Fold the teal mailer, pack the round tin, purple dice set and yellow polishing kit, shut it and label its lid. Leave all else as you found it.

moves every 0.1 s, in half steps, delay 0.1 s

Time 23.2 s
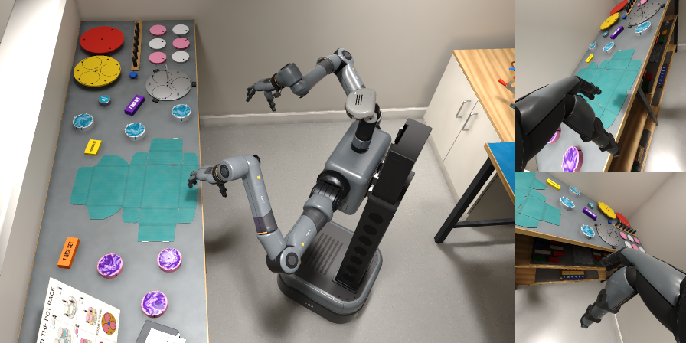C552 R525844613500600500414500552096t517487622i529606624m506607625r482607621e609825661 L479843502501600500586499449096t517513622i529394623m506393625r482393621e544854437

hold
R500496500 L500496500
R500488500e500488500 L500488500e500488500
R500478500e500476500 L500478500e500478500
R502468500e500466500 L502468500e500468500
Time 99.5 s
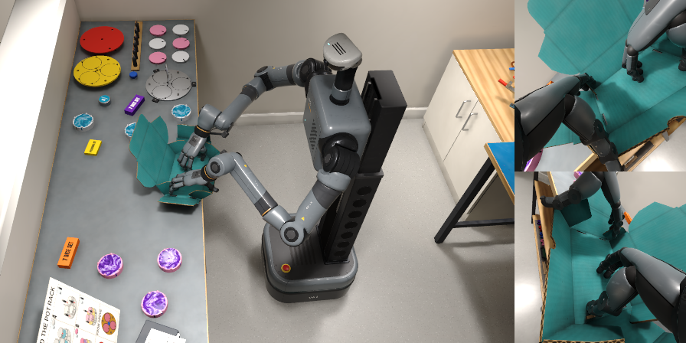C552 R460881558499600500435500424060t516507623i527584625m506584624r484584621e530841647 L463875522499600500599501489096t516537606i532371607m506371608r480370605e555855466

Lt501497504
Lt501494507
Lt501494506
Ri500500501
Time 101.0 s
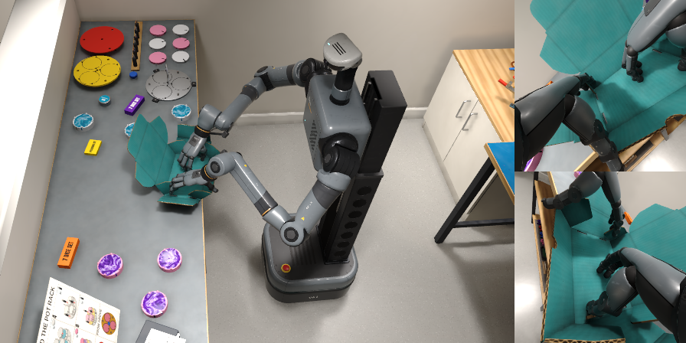C552 R460881558499600500435500424060t516508623i527584624m506584624r484584621e530841647 L463875522499600500599501489096t517534610i532371607m506370608r480370605e554854465

L481478493t500500499
Ri500499500 L474470490t500501498i500499499m500499499r500499499
Rt501505500 L470468489t500503497
Ri500499500 L468470488i500499499
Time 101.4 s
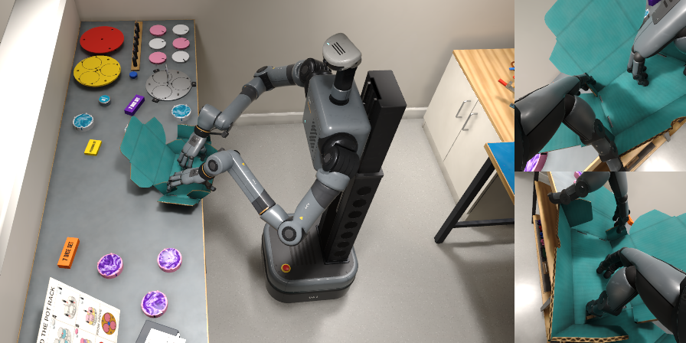C552 R460881558500600500435500424060t516507624i527583625m506584624r484584621e530841647 L460871521499600500599501489096t517534609i532371607m506370608r480370604e552853465

L467472490i500500501
L475482494i500501501r500501501
Rt501504500 Lt500502498
Rt501503500i500499500 L494502499t500501499m500501501
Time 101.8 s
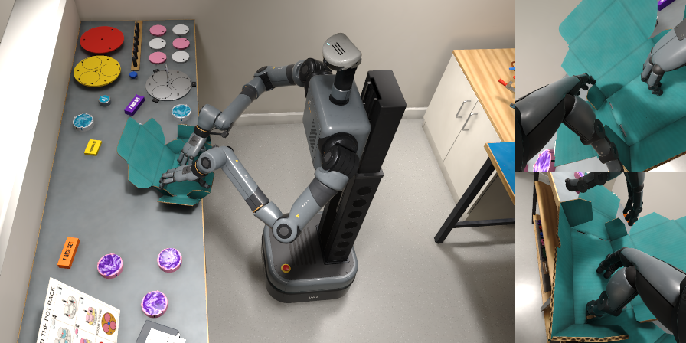C552 R460881558500600500435500424060t516507623i527583625m506584624r484584621e530841647 L455864519499600500599501489096t517536608i532371607m506369608r479369604e547850466

Ri500500501 Lt500500499
hold
hold
Rt501502501i500501500
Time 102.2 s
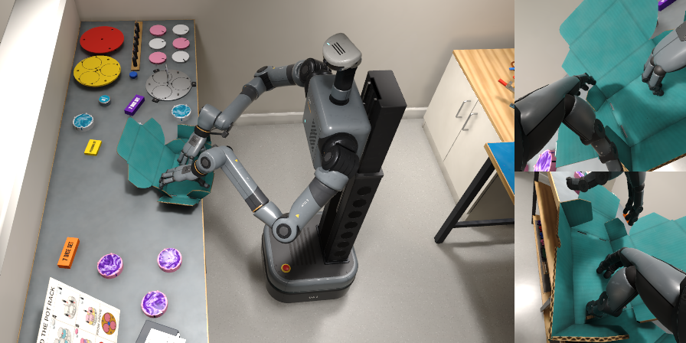C552 R460881558499600499435499424060t516507623i527583625m506584624r484584621e530841647 L455864519498600500599502489096t517536607i532371608m506370608r480370605e547850466

L494506499
hold
hold
hold
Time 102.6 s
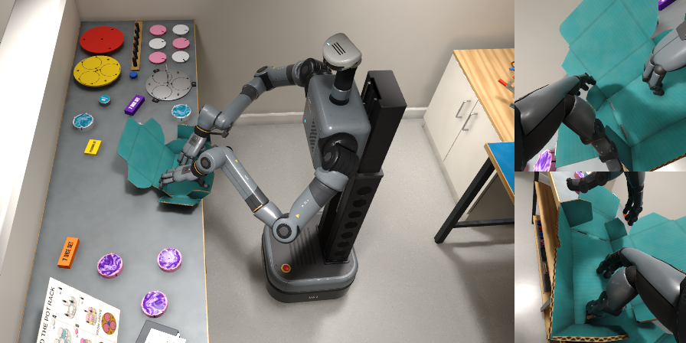C552 R460881558499600500435499424060t516507623i527583625m506583624r484584621e530841647 L455864518498600500599502489096t517536607i532371608m506370608r480370605e547850466

Rt501503500 L480506507499492494500
L464510514501484488500
L457512516499482485500
L461514515499482487500
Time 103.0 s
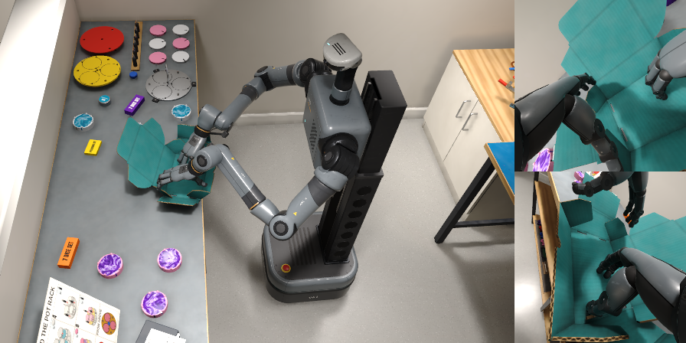C552 R460881558499600500435499424060t516507623i527583625m506584624r484584621e530841647 L450865520504600500600496497096t517536607i532371608m506370608r480370605e540848471

L480516507499488494500
L498518501500496498500
L502514499
Rt500502501
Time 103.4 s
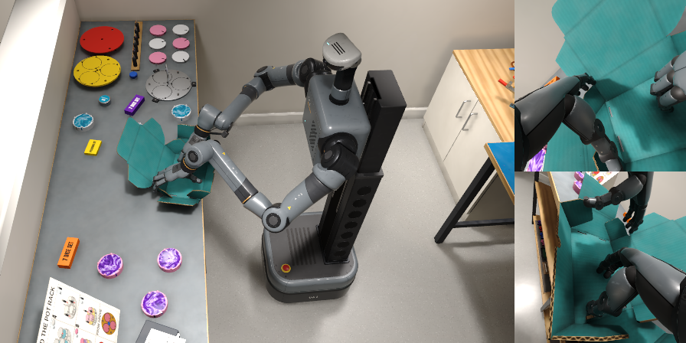C552 R460881558499600500435499424060t516507623i527583625m506584624r484584621e530841647 L448868522508600500600492504096t517536607i532371608m506369608r480370605e539847474

hold
Lm500502501
L498506500
Rt501503500i500500499 L502506499
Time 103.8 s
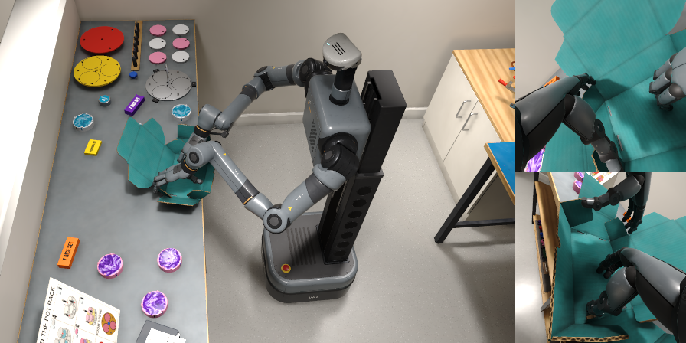C552 R460881558500600500435500424060t516507623i527583625m506584624r484584621e530841647 L448868522508600500600492504096t517536607i532371608m506369608r480370605e539847474

Rt501504500i500499500 L509508498500502498500m500503501e507500489
L515506497499504496500m500503502
L519504498499506494500m500504502
Rt501504500i500500501 L518506500501508494500m500504503
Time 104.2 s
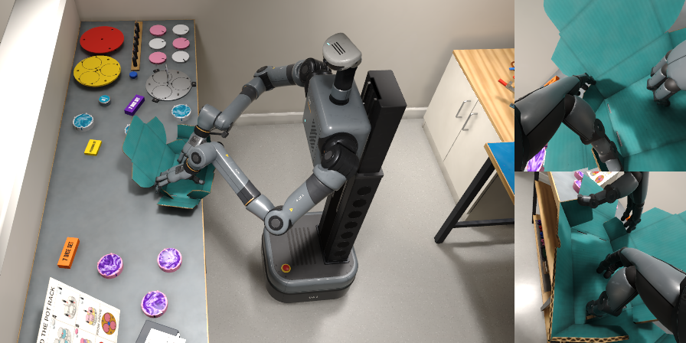C552 R460881558500600500435500424060t516507623i527583624m506583624r484584621e530841647 L451868521508600500600492502096t517536607i532371608m506368607r480370605e540848472

Rt501503500 L518510502501508496500m500505503
L519512505499508496500
L519512505499506496500m500506504
Rt501502501 L511512505m500507504
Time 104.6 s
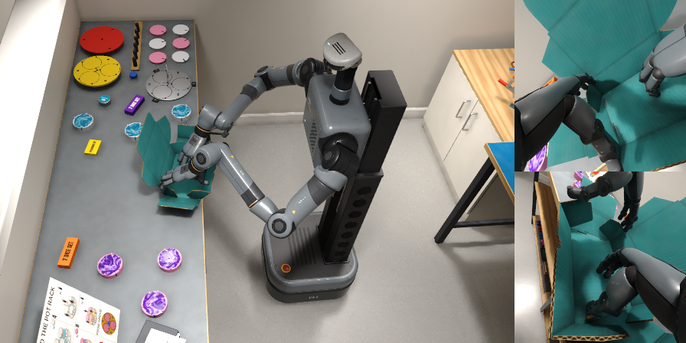C552 R460881558499600499435499424060t516507623i527583625m506584624r484584621e530841647 L456867521508600499600492497096t517536607i532371608m506368607r480370605e544850469

L501512502501502494500
Lm500507504
hold
Rt501503500 Lm500506504
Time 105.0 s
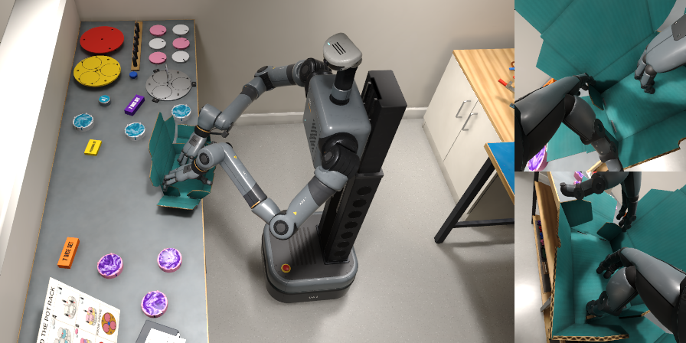C552 R460881558499600500435499424060t516507623i527583625m506584624r484584621e530841647 L458867522508600500600492496096t517536607i532371608m506370608r480370605e545850469

hold
hold
hold
L500518502499504494500
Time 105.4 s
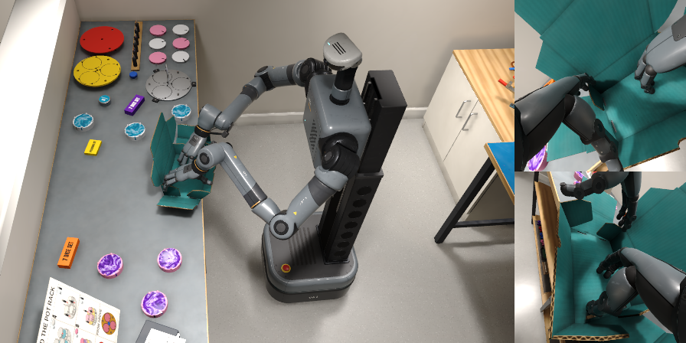C552 R460881558499600499435499424059t516508623i527583625m506584624r484584621e530841647 L458867522508600500600492496096t517536607i532371608m506371609r480370605e545850469

L503522503499506494500m500504503
L503526503500508492500
Rt501502501 L503528503500510490500
L503532503500508492500
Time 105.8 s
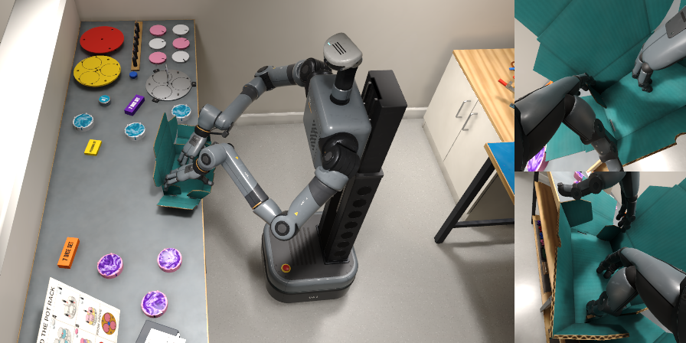C552 R460881558499600499435499424059t516508623i527584625m506584624r484584621e530841647 L459868522506600499600494493096t517536607i532371608m506370608r480370605e546850468

Ri500500499 L504536501499506494500
L504540499501504496500m500506505
Rt501503500i500499499 L504542499500502498500
Ri500499500 L504542499500502498500m500507506
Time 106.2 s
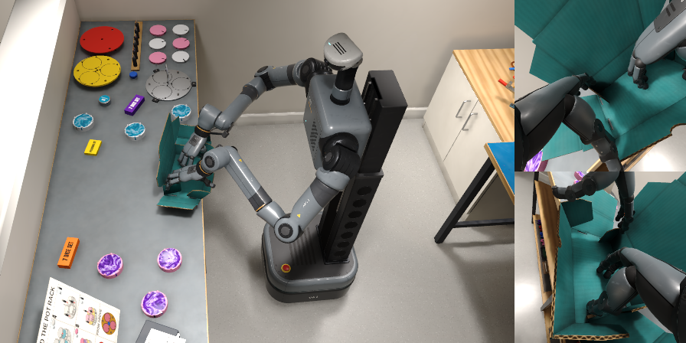C552 R460881558499600500435500424059t516508623i527584624m506584624r484584621e530841647 L460870522501600499599499489096t517536607i532371608m506368607r480370605e550852467

Rt501502500 L502542499501502496500
L500538500500500492500m500510507
Lm500512508
Lm500514509
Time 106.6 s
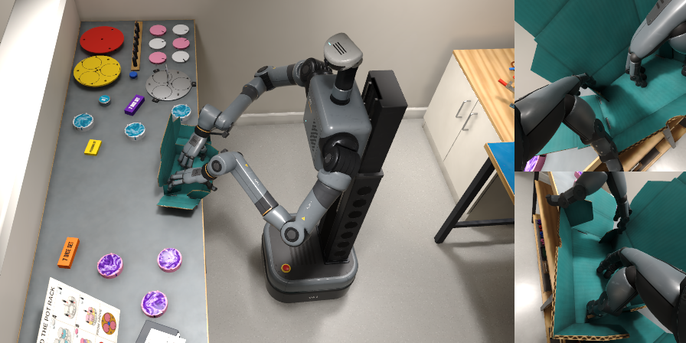C552 R460881558499600500435500424059t516508623i527584624m506584624r484584621e530841647 L461872522493600500599507489096t517536607i532371608m506364605r480370605e555854465

L496528499500502484500m500516509
Lm500517510
Rt501501501 Lm500518510
L496530501t500497504m500518510
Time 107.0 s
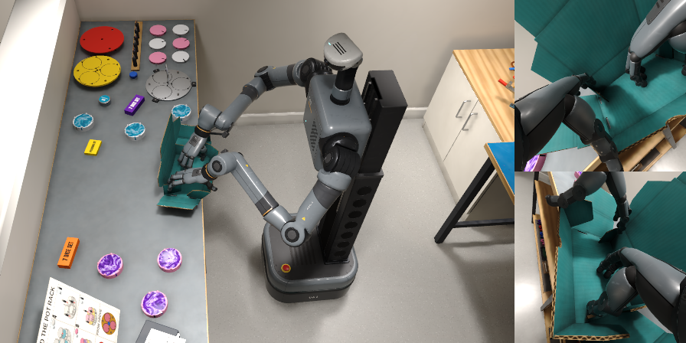C552 R460881558499600500435500424059t516508623i527584624m506584624r484584621e530841647 L461872522493600500599507489096t517536607i532371608m506365606r480370605e555854465

Lt501491508
Lt502483512
Lt501486510
Lt502479511
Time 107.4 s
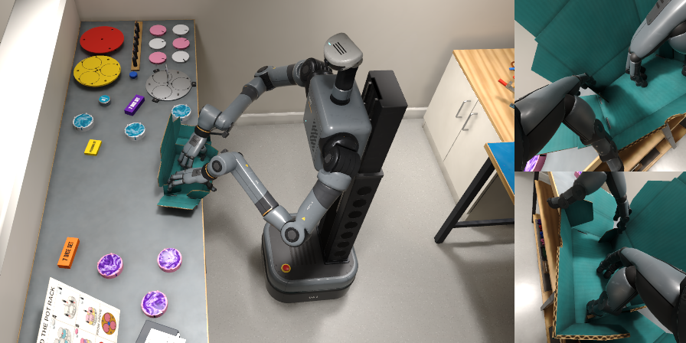C552 R460881558499600501435500424059t516508623i527584624m506583624r484584621e530841646 L461872522493600500599507489096t517532611i532371608m506365606r480370605e555854465

Lt503471511
Lt504470509m500517509
Lt504471508
hold
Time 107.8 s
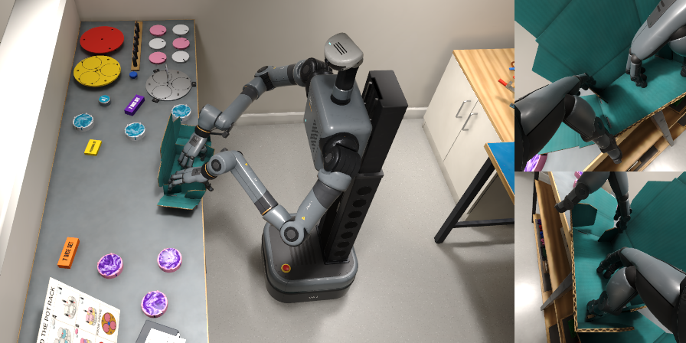C552 R460881558499600501435500424058t515509623i527584624m506584624r484584621e530841646 L462871522496600500599504488096t519513621i532371608m506369609r480370605e553854465

Lt502484503
Lt502486502
hold
hold
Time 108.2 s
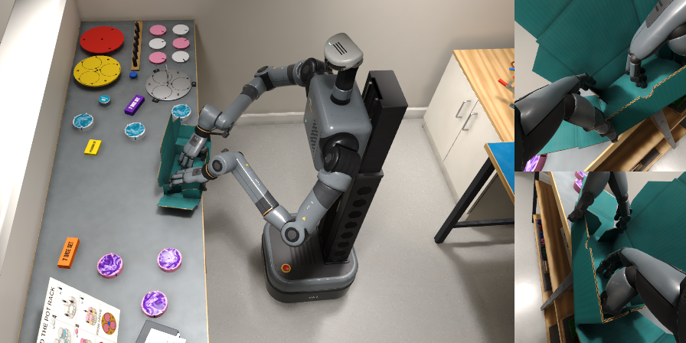C552 R460881558499600501435500424058t515509623i527584624m506583624r484584621e530841646 L462872522493600500599507488096t522494626i532371608m506369608r480370605e555854465

R497506503m500501500
R497484503i500501500
R494480501t501499500m500501500r500501500
R494490499m500502501 Lt501493501
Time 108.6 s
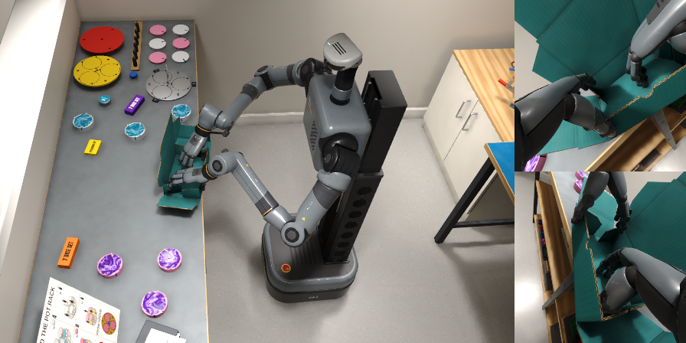C552 R461879558500600501435501424058t516509624i527584624m506584624r484584621e530840647 L461872523492600500599508488096t522489627i532371608m506369608r480370605e555854465

Rt500499500i500501501 Lt502486500
Rt500499500i500501500m500501500 Lt502482500
Lt502480499
Lt502480499
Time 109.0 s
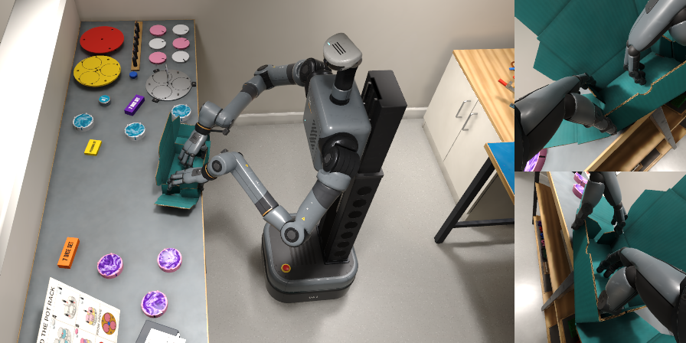C552 R460877558500600500435500424061t517508624i527585625m506586625r484585621e530840648 L461872523493600500599507488096t524484627i532371608m506366607r480370605e555854465

Lt502481498
R492506500
R490508500
Rt501499500 Lt502481497
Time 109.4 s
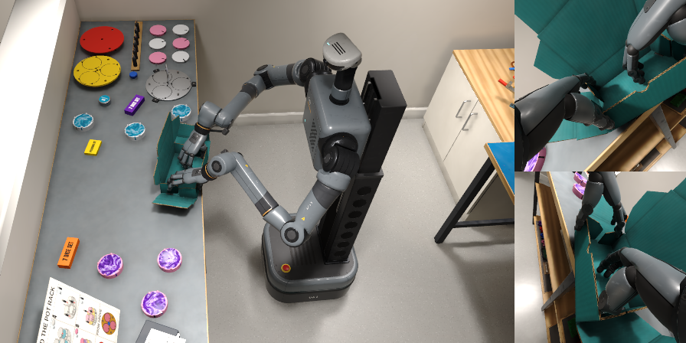C552 R460878558500600500435500424061t516508624i527585624m506586624r484585621e530839647 L461873523493600500599507487092t524476627i532371608m506364606r480370605e555854465

Lt502480497
hold
hold
R494458499494506501500t500505500i499494500m500494500r501494500
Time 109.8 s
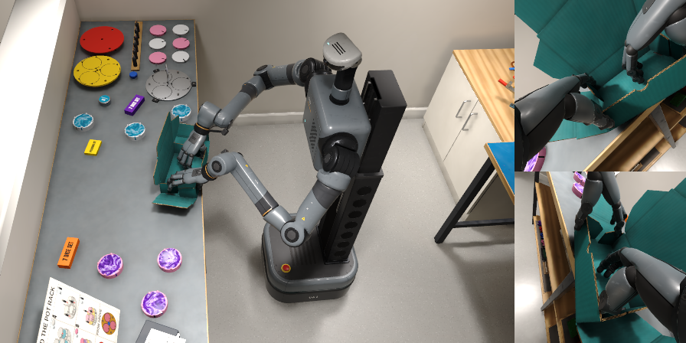C552 R460878558500600500435500424061t517508624i527585624m506586624r484585621e529840647 L461873523493600500599507487089t524472627i532371608m506363605r480370605e555854465

R496410499485514503500t500510500i499489500m500489500r501489500
R498394516481518504500t500504500i500497500m500499500r500495500 L498524500499498485500
R500404535479518503500t501513499i500493500m500497500r500496500
R498410551477518503500t502523495i499488498m500494498r500498500 L496524499
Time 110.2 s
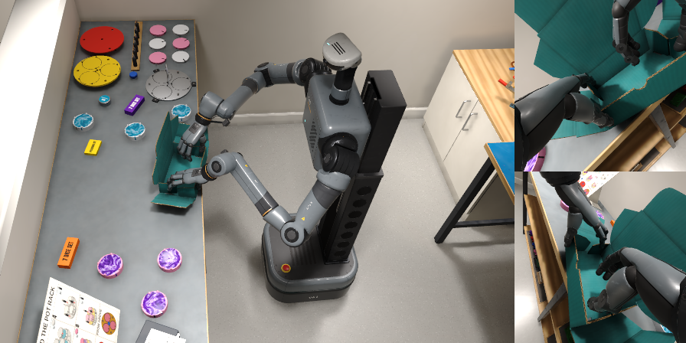C552 R460860560497599489428490431048t517515624i526578624m506580625r485577621e532836653 L461873523493600500599507487088t524471627i532371608m506362605r480370605e555854465

R500410562477520503500t500501500i500496500m500495500r500497500
R501410564477520503500t500499500i500499500m500499500
R498418561477520503500t499490502i500505501m500500501
R474436556477520501500
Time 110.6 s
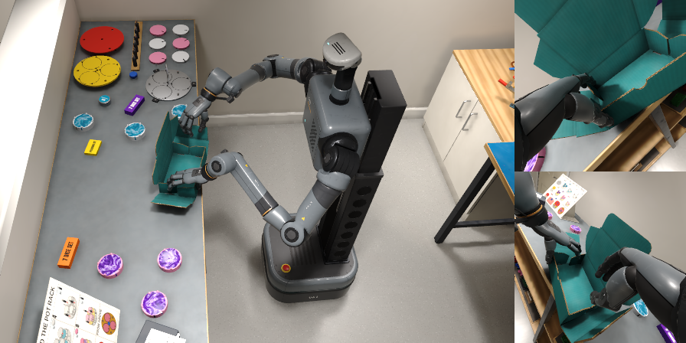C552 R461841571492596474420478444034t517524623i526572624m506575624r485575621e539834660 L461873523493600500599507488088t524471627i532371608m506362605r480370605e555854465

R449458551479518501500
R419486544481516502500
R405506537483516502500 L497524497
R435508521489510502500
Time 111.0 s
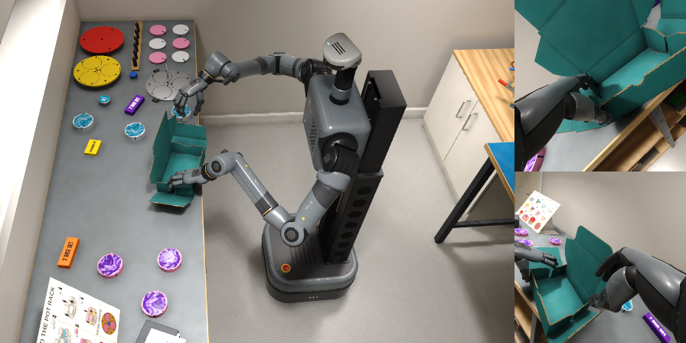C552 R448831583485590459413468462039t517520624i526575625m506575624r485575621e541834661 L462876522497600500599503488067t526459625i532371608m506379614r480370605e555854465

R480502507
hold
hold
hold
